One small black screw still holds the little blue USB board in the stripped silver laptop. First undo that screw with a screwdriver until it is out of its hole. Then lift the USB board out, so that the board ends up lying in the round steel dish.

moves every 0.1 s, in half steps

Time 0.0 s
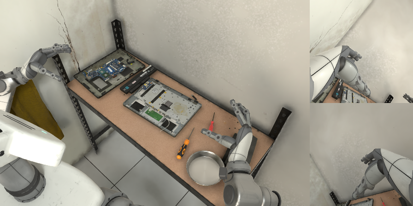C550 R544665374449510585576460551104t509490633i525612635m507613635r489613631e541729255 L410658435599507485484537409104t509510633i525388635m507387635r489387631e329732371

R499498498 L499498498
Li499500500m500502500
Li497500500m499521498r499511501
Li494500500m498547484r499545493
Li493500500m500559458r500564468
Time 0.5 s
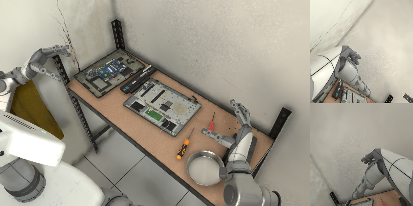C550 R544665374449510585576460551104t509490633i525612635m507613635r489613631e541729255 L410658435599507485484537409089t509510633i521388635m505422627r488416630e329732371

Lm501543454r501555443
Li497500500m502519466r502526449
hold
Lm500501493
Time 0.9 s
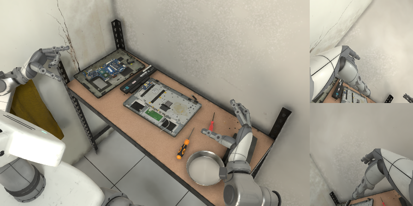C550 R544665374449510585576460551104t509490633i525612635m507613635r489613631e541729255 L410658435599507485484537409073t509510633i516388634m507453585r489457573e329732371

Lt500498501i499503501m500500495r500500497
L499496498t501494501i500507501
L499492498t501491501i500510501
Lt501490500i500510500
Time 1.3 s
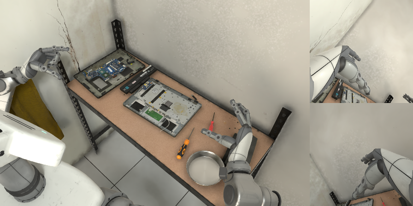C550 R544665374449510585576460551104t509490633i525612635m507613635r489613631e541729255 L410657435599507485484537409063t510504634i516397636m506453581r489457571e329731372

L499496498i500510500
Li500510500
Lt500498499i500511500
Lt501495500i500511500
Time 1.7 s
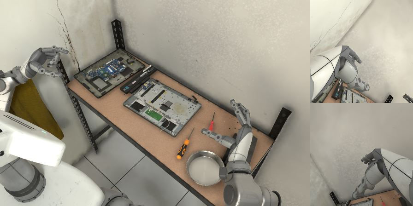C550 R544665374449510585576460551104t509490633i525612635m507613635r489613631e541729255 L410657435599507485484537409050t511497634i516410635m506453581r489457571e329731372

Lt501491500i500511500
Lt502490500i500511500
L498498496t502490500i500505500
Lt502490500i500505500
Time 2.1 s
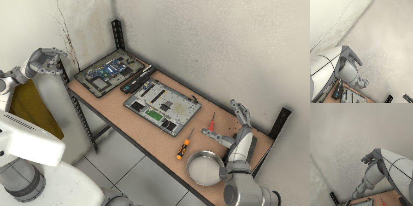C550 R544665374449510585576460551104t509490633i525612635m507613635r489613631e541729255 L410657434599507485484537409034t512487634i516421636m507453580r489457571e329731372

Lt502491500i500504500
L499498498t501492500
Lt500502500
Lt500490498i501513497m500500498r500499499
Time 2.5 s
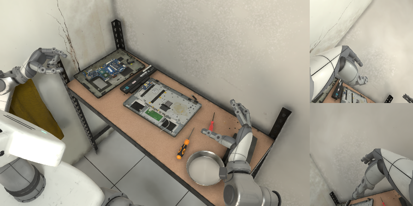C550 R544665374449510585576460551104t509490633i525612635m507613635r489613631e541729255 L410657434599507485484537409025t514480634i517424636m507453580r489457571e329731372

R499498498 L499496498t500499500i500501500m500499500r500499500
R499490498e500490500 L499488498t501496500e501490502
R499474498e500476500 L499474498t500494499i500503499m500499500e502476499
R499458498e501462502 L499460498t500498500i499497500m500500501r500501500e500462500
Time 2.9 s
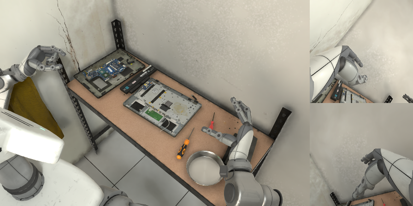C550 R544661374449510585576460551104t509490633i525612635m507613635r489613631e541726255 L410653434599507485484537409015t515473633i517429635m507452580r489456571e329728372

R499448498e506454503 L499450498e498454505
R499446498e509454504 L499446498e497452508
R499452498e504456503 L499452498e497454504
R499456498e500458500 L499456498e500458500
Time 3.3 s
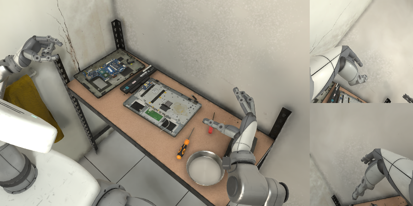C550 R544651374449510585576460551104t509490633i525612635m507613635r489613631e542716255 L410643434599507485484537409019t515474634i516424635m507453581r489457571e328718373

R499458498e498458501 L499456498m500500499e502458499
R499456498e500458500 L499454498e500456500
R499456498e501458502 L499456498e500458500
R499458498e498460501 L498460496e502460499
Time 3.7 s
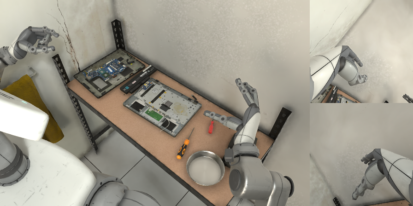C550 R544641374449510585576460551104t509490633i525612635m507613635r489613631e542707255 L410633434599507485484537409019t515474634i516424635m507453580r489457571e328709373

R499470498e489464497 L499470498e506468490
R499486498e491480496 L499484498e506482490
hold
R499498498
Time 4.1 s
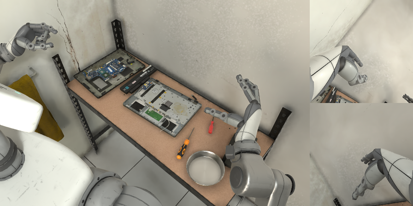C550 R544639374449510585576460551104t509490633i525612635m507613635r489613631e540702255 L409631434599507485484537409019t515474634i516424635m507453580r489457571e329705372

hold
hold
hold
L502496499498502496500
L509494500491504491500
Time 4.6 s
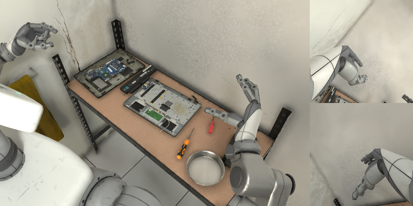C550 R544639374449510585576460551104t509490633i525612635m507613635r489613631e541702255 L410630434599505484484536408019t515474634i516424635m507453580r489457571e329705372

L520488503481510481500e518506509
L533482508470516468500e528510515
L543476514457524457500e542514521
L555474519445530450500e556518525
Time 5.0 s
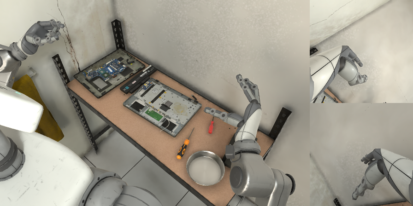C550 R544639374449510585576460551104t509490633i525612635m507613635r489613631e541703255 L418625437593474473477516404019t515474634i516424635m507453580r489457571e335707375

L566474527432536443500e567518528
L579478535421544440500e577516530
L596486542410552436500e586514532
L618500545400558437500e594510532
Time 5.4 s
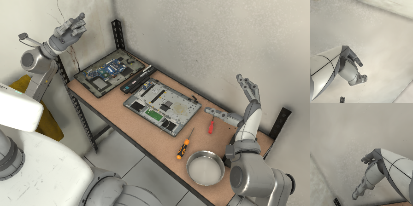C550 R544639374449510585576460551104t509490633i525612635m507613635r489613631e541702255 L432619444565428475449483416019t515474634i516424635m507453580r489457571e352710382

L644518542389562443500
L672536532381568449500
L702556512376570456500
L728578483374570466500
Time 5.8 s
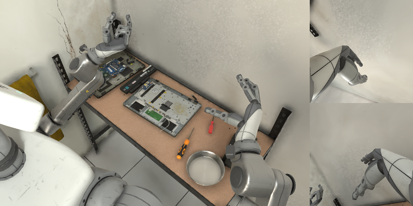C550 R544639374449510585576460551104t509490633i525612635m507613635r489613631e541702255 L473628453529411535407466489019t515474634i516424635m507453580r489457571e375711387

L744598445373568476500
L746616406373564490500e604470527
L735632371376556504500e595460532
L709646351384546515500e590452534
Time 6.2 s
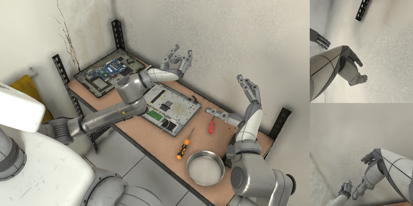C550 R544639374449510585576460551104t509490633i525612635m507613635r489613631e541702255 L525656433549464579414493551019t515474634i516424635m507453580r489457571e400707389

L672656350395532528500e584444535
L629660367408518535500e577436539
L585656395421504539500e567434542
L549648429434492539500e559434539
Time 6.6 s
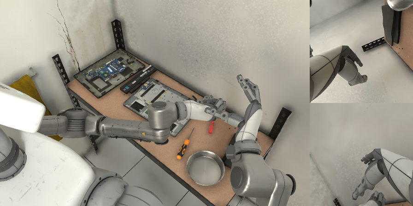C550 R544639373449510585576460551104t509490633i525612635m507613635r489613631e541702255 L551692408556529578418510556019t515474634i516424635m507453580r489457571e417697394

L523632461448482538500e552434536
L503610485459476535500e547440530
L491588500469474527500e539448523
L485564510479476520500e531458516
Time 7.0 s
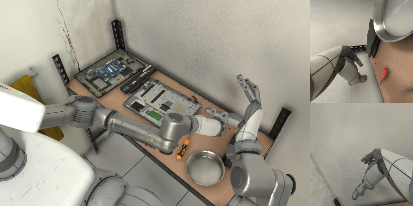C550 R544639374449510585576460551104t509490633i525612635m507613635r489613631e541702255 L551716405533559574408504538019t515474634i516424635m507453580r489457571e426686399

L485544515487480514500e524466512
L488528511491486509500e519478506
L494512505496492505500e512488501
hold
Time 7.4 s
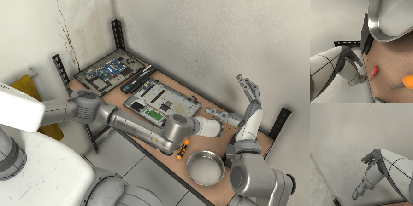C550 R544639374449510585576460551104t509490633i525612635m507613635r489613631e541702255 L549722407523564573404500529019t515474634i516424635m507453580r489457571e430681401

L497498499
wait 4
L497496499
L496496500
hold
hold
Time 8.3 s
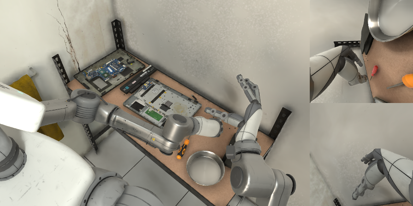C550 R544639374449510585576460551104t509490633i525612635m507613635r489613631e541702255 L548722407523564573404500529019t515474634i516424635m507453580r489457571e429681401

hold
L500512504
L502526508499500503500
L501534511e509498495
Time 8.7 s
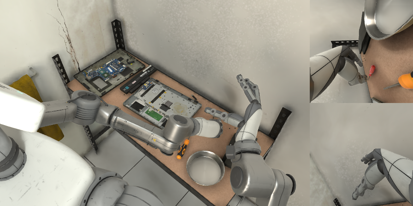C550 R544639374449510585576460551104t509490633i525612635m507613635r489613631e541702255 L549726409522565573404499529019t515474634i516424635m507453580r489457571e430682400

L501536511e512490501
L501532506e509492500
L499528503e510496497
L498522501e507496496
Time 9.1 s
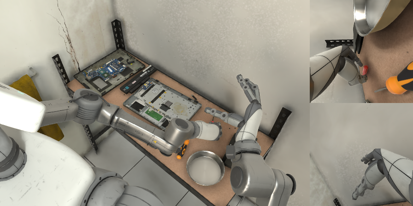C550 R544639374449510585576460551104t509490633i525612635m507613635r489613631e541702255 L549733410522565573404499529019t515474634i516424635m507453580r489457571e431680400

L497520499e507496496
Le505498497
L497504499
Li501500500
hold
Li501501500
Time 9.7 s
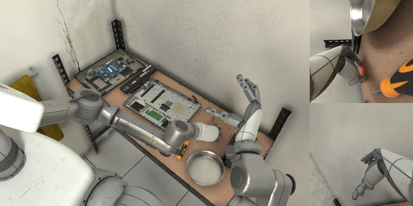C550 R544639373449510585576460551104t509490633i525612635m507613635r489613631e541702255 L549735410522564573404500529019t515474634i516425635m507453580r489457571e432680400

L497502499t501497501i501504501e505492502
L497500499e507486505
Lt501496500i501505500e508484507
Lt501495500i501507500e508484507
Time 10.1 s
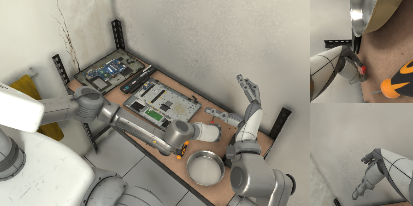C550 R544639373449510585576460551104t509490633i525612635m507613635r489613631e541702255 L550735410523564573404500530015t515471635i516426636m507453580r489457571e433678401

Lt501495500i501508500e510484506
hold
Lt501496500i502511499e509486504
Lt501495500i502512499
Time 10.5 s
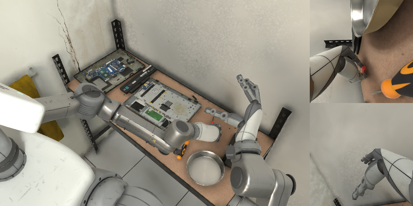C550 R544639373449510585576460551104t509490633i525612635m507613635r489613631e541702255 L550734410523564573404500530009t516466635i516430637m507453580r489457571e434675403

Lt501495500i502512499e505490502
Lt501496500i502512499
L496502502t501495500i502512498
L496500502t501492497i503516495
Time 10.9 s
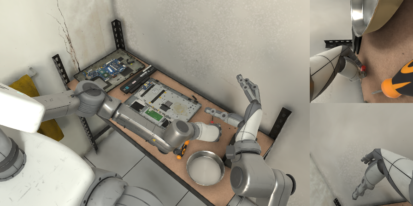C550 R544639373449510585576460551104t509490633i525612635m507613635r489613631e541702255 L550734410523564573404500530002t516462635i516435638m507453580r489457571e434673403

L496492502t503476490i506530487m500500497r500499498
L496486500t505461480i509541477r500500497
L497476499t505459479m500500496r500500497
L497468499t504467485i506531485m500500497r500500497
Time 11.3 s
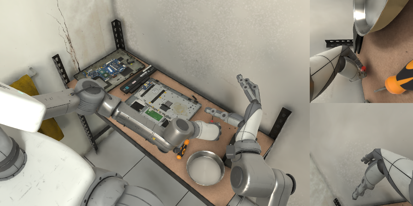C550 R544639374449510585576460551104t509490633i525612635m507613635r489613631e541702255 L549732410522565573404499529001t516463634i517439636m507453577r489457568e434672405

L497466499t503475490i504523490m500500497r500500497
L497470499500498500500t503479492i504521491m500500497r500500497
L499482498t503480492i503522491m500500497r500499497
Lt502480493m500500497r500499497
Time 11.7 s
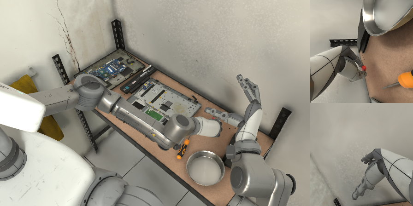C550 R544639374449510585576460551104t509490633i525612635m507613635r489613631e541702255 L549727410522565573404499529001t517462634i520437637m507453573r489456565e434669406

hold
Lt503480493i499523491m500500497r500499497
Lr500503503
hold
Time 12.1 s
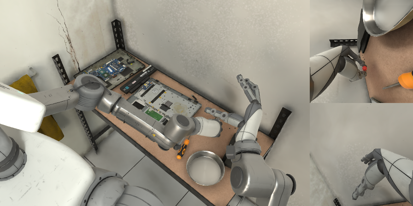C550 R544639374449510585576460551104t509490633i525612635m507613635r489613631e541702255 L549727410521565573404499529000t517462634i529440637m507452569r489456562e434669406

Lt504481493m500500499
Li490519491r500503504
Lt505482494r500503503
Lt506482494i493519492r500503503
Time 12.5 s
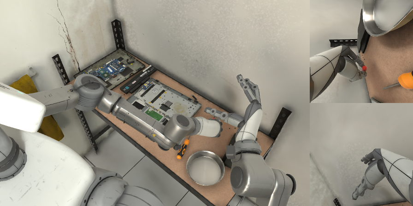C550 R544639373449510585576460551104t509490633i525612635m507613635r489613631e541702255 L549727410521565573404499529001t516462634i519438637m507452569r489461568e434669406

L497496499t506481493i502521492r500503503
hold
hold
hold
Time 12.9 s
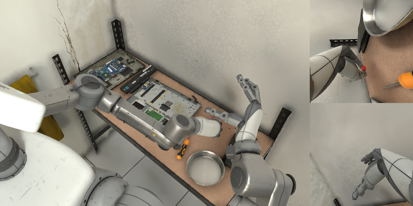C550 R544639374449510585576460551104t509490633i525612635m507613635r489613631e541702255 L549726410521565573404499529001t516462634i518437637m507453569r489464571e434669406

L493482495e502486508
L486466494497500499500e496476518
L471454504487496500500e476472533
L455450521475492500500e459468546
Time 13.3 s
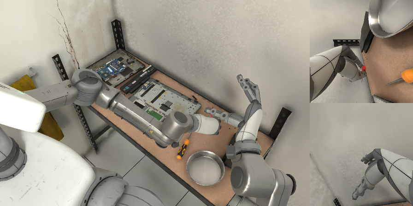C550 R544639373449510585576460551104t509490633i525612635m507613635r489613631e541702255 L547722409521566572404500529001t516462634i518437637m507453569r489464571e432665411

L446454535468490499500e445468551
L443458543463490499500e438468550
L441462547462488500500e436466547
L442464548462488501500e439462543
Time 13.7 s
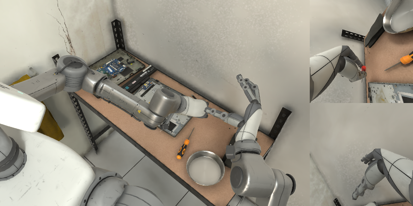C550 R544639374449510585576460551104t509490633i525612635m507613635r489613631e541702255 L535713417517583553402507520001t516462634i518437637m507453569r489464571e418658422

L441466551462488501500e437460539
L443468555462488500500e435458536
L442468557462488500500
L440470558462490500500
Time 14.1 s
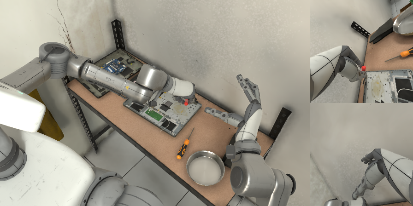C550 R544639374449510585576460551104t509490633i525612635m507613635r489613631e541702255 L522707428513595529401511509001t516462634i518437637m507453569r489464571e404649429

L438470559463490499500
L437472562464488501500
L438476564462488501500
L438478564462488500500
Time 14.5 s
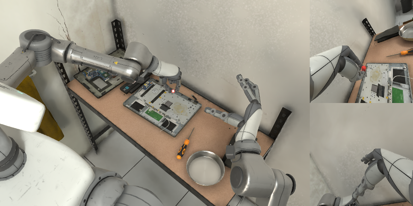C550 R544639374449510585576460551104t509490633i525612635m507613635r489613631e541702255 L509702440512599503401512497001t516462634i518437637m507453569r489464571e392639434

L438478566462488500500
L436482567462488501500
L436484567462490501500
L435488565462490500500
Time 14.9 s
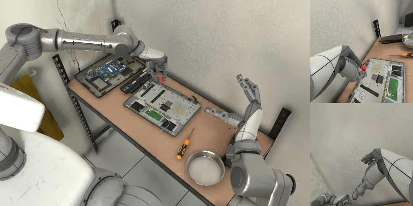C550 R544639374449510585576460551104t509490633i525612635m507613635r489613631e541702255 L496698454513596477402510486001t516462634i518437637m507453569r489464571e383635435

L433490566460490501500
L433494566462488500500
L437498565464490501500
L441504560467490501500
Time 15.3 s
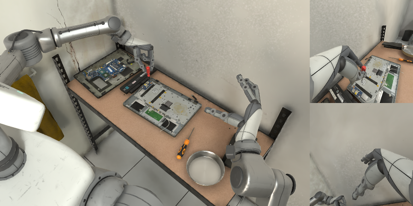C550 R544639374449510585576460551104t509490633i525612635m507613635r489613631e541702255 L483697467517586452403506476001t516462634i518437637m507453569r489464571e381642434

L455518544475492500500
L471532526485496501500e537518494
L485538510492498502500e533516494
L494532501498500501500
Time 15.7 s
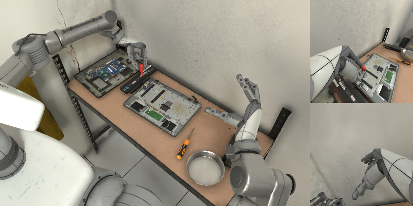C550 R544639374449510585576460551104t509490633i525612635m507613635r489613631e541702254 L476702474519579441404502471001t516462634i518437637m507453569r489464571e387646433

L497520499
hold
hold
hold
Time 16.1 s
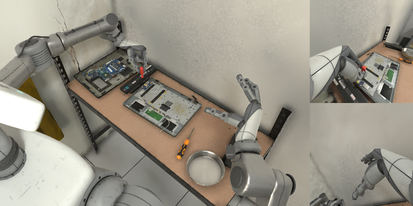C550 R544639374449510585576460551104t509490633i525612635m507613635r489613631e541702254 L476705474519579442404502472001t516462634i518437637m507453569r489464571e388648433

L491502500501500497500
L487508500
L491510500
L499510498499500498500
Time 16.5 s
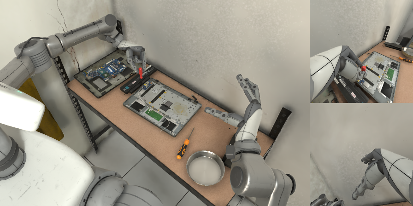C550 R544639374449510585576460551104t509490633i525612635m507613635r489613631e541702254 L475707474520579442404503472001t516462634i518437637m507453569r489464571e387649432

L503510496
L503508496
L501506497
L501506497
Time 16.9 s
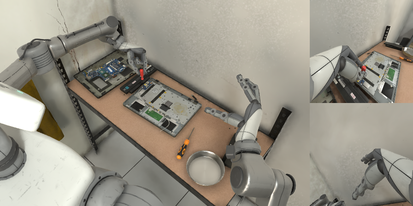C550 R544639374449510585576460551104t509490633i525612635m507613635r489613631e541702254 L476709474520579442404503472001t516462634i518437637m507453569r489464571e389650432

hold
hold
hold
L496498497
L495494496
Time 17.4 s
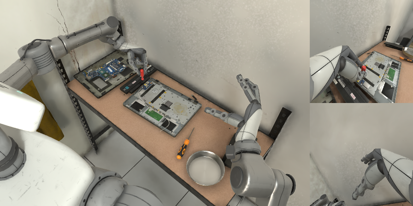C550 R544639374449510585576460551104t509490633i525612635m507613635r489613631e541702254 L476709474520579442404503472001t516462634i518437637m507453569r489464571e390650432

hold
L498498496
L498502496
L498502496
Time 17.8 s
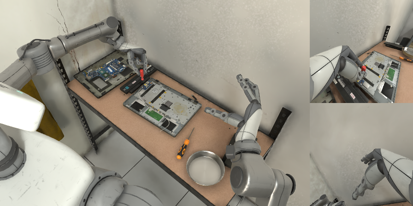C550 R544639374449510585576460551104t509490633i525612635m507613635r489613631e541702254 L476709474520579442404503472001t516462634i518437637m507453569r489464571e389650432

L497502499
hold
hold
hold
L498504496
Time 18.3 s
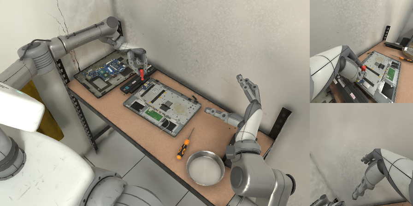C550 R544639374449510585576460551104t509490633i525612635m507613635r489613631e541702254 L476709474520579442404503472001t516462634i518437637m507453569r489464571e389651432

L498506496500498500500
L496506497500486500500
L492506497501472502500
L487506498501452502500e399484505
